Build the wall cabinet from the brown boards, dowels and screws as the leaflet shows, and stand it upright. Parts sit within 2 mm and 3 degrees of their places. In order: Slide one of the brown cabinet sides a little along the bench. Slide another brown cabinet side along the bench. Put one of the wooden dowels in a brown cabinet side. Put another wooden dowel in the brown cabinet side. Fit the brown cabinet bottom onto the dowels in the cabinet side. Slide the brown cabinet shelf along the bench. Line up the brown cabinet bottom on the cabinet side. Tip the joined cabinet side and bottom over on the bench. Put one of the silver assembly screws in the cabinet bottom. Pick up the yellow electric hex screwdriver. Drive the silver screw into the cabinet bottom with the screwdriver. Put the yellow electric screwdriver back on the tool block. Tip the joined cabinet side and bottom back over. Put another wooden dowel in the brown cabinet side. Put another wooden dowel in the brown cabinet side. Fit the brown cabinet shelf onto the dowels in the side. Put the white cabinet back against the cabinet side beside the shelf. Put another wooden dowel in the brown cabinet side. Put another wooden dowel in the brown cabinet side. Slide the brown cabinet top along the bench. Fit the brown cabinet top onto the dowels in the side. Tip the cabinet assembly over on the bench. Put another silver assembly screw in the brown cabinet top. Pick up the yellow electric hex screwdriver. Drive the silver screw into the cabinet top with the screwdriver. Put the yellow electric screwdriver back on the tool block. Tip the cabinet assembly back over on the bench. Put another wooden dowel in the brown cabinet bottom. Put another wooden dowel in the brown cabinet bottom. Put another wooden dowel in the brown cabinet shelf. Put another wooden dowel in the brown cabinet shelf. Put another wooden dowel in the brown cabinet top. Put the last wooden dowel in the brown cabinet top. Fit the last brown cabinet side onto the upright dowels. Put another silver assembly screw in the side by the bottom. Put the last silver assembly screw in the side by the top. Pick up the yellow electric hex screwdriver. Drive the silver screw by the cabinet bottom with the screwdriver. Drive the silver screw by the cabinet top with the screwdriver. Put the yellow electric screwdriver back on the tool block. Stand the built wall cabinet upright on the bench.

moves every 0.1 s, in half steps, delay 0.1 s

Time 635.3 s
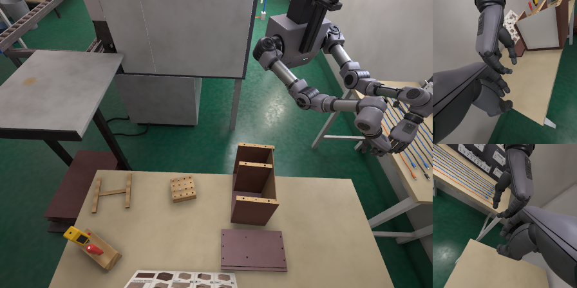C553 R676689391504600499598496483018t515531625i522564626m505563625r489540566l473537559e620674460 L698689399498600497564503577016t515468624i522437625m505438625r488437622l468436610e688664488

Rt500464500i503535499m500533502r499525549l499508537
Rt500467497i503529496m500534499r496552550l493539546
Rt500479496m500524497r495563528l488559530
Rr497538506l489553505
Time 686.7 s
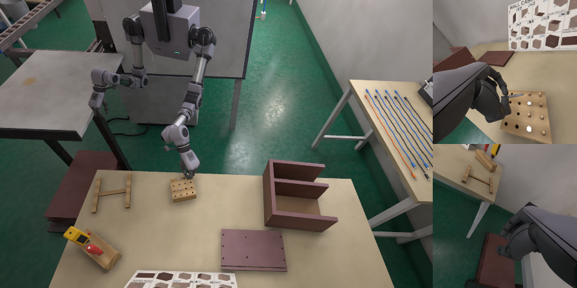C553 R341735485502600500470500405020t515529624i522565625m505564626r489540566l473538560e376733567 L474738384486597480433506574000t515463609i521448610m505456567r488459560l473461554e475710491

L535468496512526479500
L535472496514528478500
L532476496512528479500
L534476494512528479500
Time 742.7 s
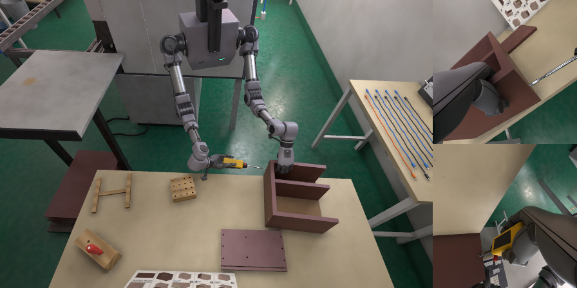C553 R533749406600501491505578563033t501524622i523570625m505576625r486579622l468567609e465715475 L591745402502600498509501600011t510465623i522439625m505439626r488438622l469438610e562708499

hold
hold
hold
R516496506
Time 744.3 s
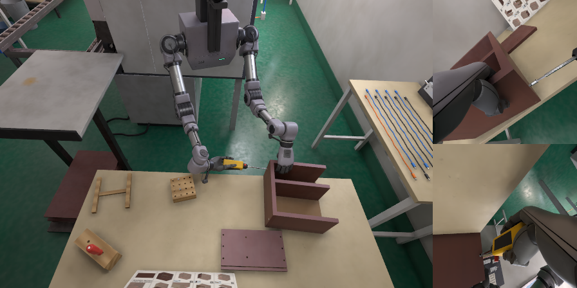C553 R534751404600498494506578562032t498524621i522568624m505575625r486580622l468567609e465711471 L591745402502600498509501600011t509465623i522439625m505439626r488438622l469438610e562708499

hold
R519494505504500495500
R519494505
R520494504
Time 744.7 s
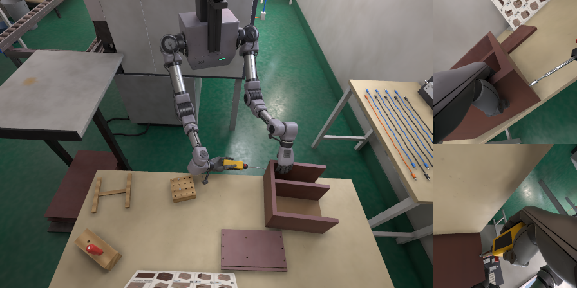C553 R534752404600497495506578563032t498524621i522568624m505575625r486580622l468567609e465710470 L591745402502600498509501600011t509465623i522439625m505439626r488438622l469438610e562708499

hold
R520492507
hold
R520494507
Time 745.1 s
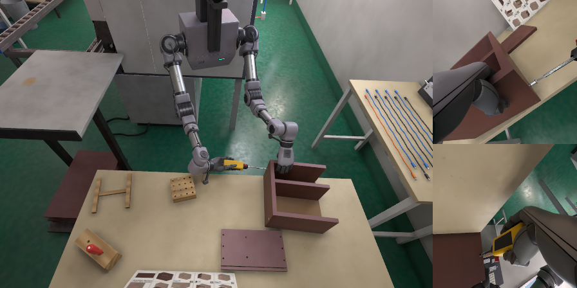C553 R534751404600497495506578562032t497524621i522567624m505575625r486580622l468567609e465710470 L591745402502600498509501600011t509465623i522439625m505439626r488438622l469438610e562708499

hold
hold
hold
R520494507
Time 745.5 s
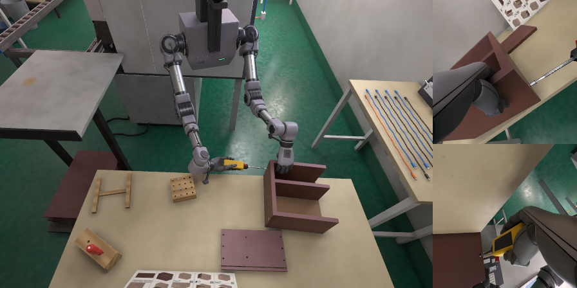C553 R534752404600497495506578562032t497524621i522567624m505575625r486580622l468567609e466710470 L591745402502600498509501600011t509465623i522439625m505439626r488438622l469438610e562708499

hold
hold
R519492505
R520492504
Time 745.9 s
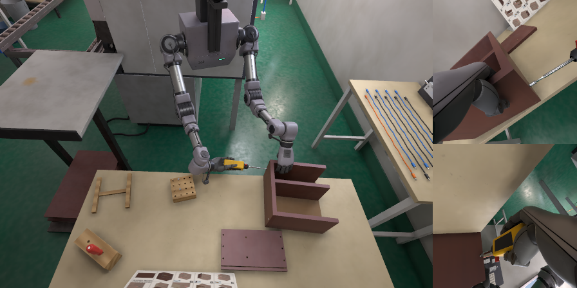C553 R535752404600497495506578562032t496524621i522567624m505575625r486580622l468567609e466710470 L591745402502600498509501600011t509465623i522439625m505439626r488438622l469438610e562708499

hold
R520494507
hold
hold
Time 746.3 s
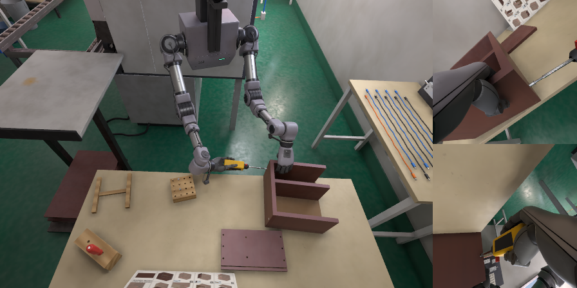C553 R535752404600497495506578562031t495524621i522566624m505575625r486580622l468567609e466710469 L591745402502600498509501600011t509465623i522439625m505439626r488438622l469438610e562708499

R519492505
R519494505
R519494505
R520492507
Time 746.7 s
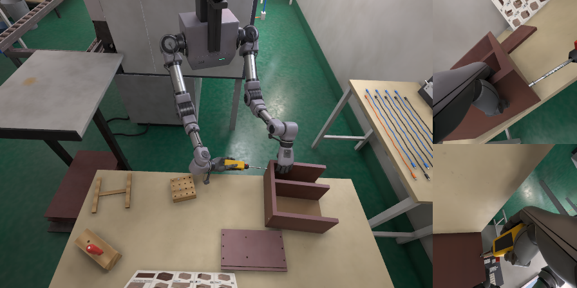C553 R536752404600497495506578562031t495524621i522566624m505575625r486580622l468567609e466710469 L591745402502600498509501600011t509465623i522439625m505439626r488438622l469438610e562708499

hold
hold
R519494505
R519494505
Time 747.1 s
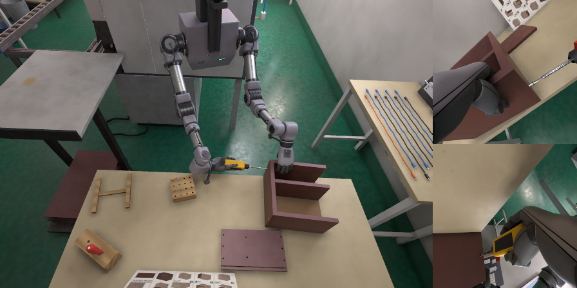C553 R536752404600497495506578562031t494524620i522565624m505575625r486580622l468567609e467710469 L591745402502600498509501600011t509465623i522439625m505439626r488438622l469438610e562708499

R519492505
R520492507
hold
R519492505
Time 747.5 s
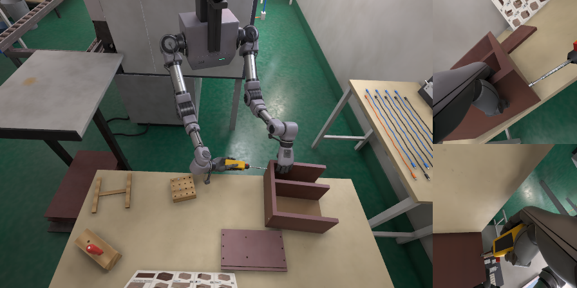C553 R536752404600497495506578562031t494524620i522565624m505575625r486580622l468567609e467709469 L591745402502600498509501600011t509465623i522439625m505439626r488438622l469438610e562708499

R519492505
R519492505
R519494505
R519494505
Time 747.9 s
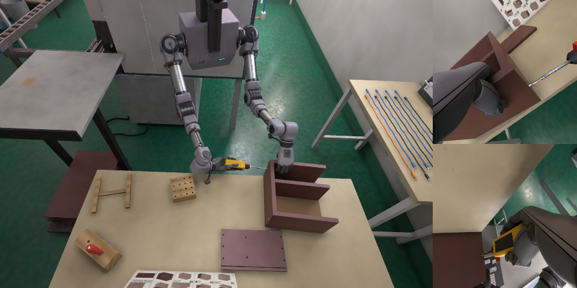C553 R537752404600497495505579562031t493524620i522565624m505575625r486580622l468567609e467709469 L591745402502600498509501600011t509465623i522439625m505439626r488438622l469438610e562708499

R519492505
R520492507
hold
R519492505
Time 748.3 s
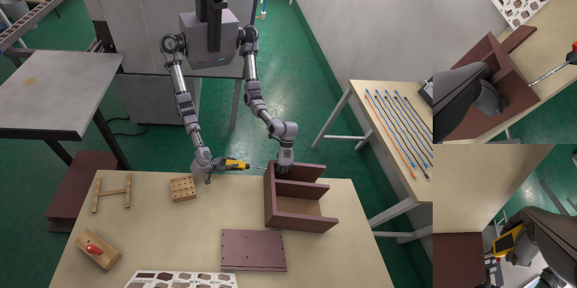C553 R537752404600497495505579561031t493523620i522564623m505574625r486580622l468567609e468709469 L591745402502600498509501600011t509465623i522439625m505439626r488438622l469438610e562708499

R519492505
R519492505
R520492507
hold
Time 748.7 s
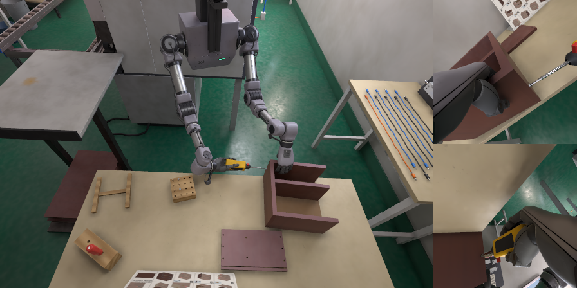C553 R538752404600497495505579561030t492523620i522564623m505574624r486580622l468567609e468709469 L591745402502600498509501600011t509465623i522439625m505439626r488438622l469438610e562708499

R519490505t528554472i498477490r501491498
R519492505
R520492507
hold
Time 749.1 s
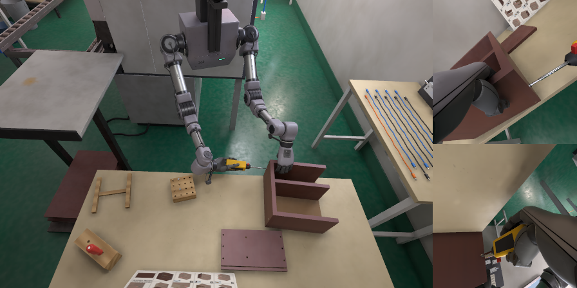C553 R538752404600498495505579561030t491524619i522563623m505575624r486580621l468567609e468708469 L591745402502600498509501600011t509465623i522439625m505439626r488438622l469438610e562708499

R520492507
hold
hold
R520492507
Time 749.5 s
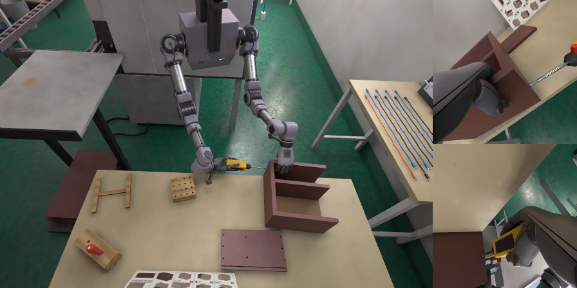C553 R538752404600498495505579561030t491524619i522563623m505575624r486580621l468567609e468708469 L591745402502600498509501600011t509465623i522439625m505439626r488438622l469438610e562708499

hold
R520490507
hold
R520492507
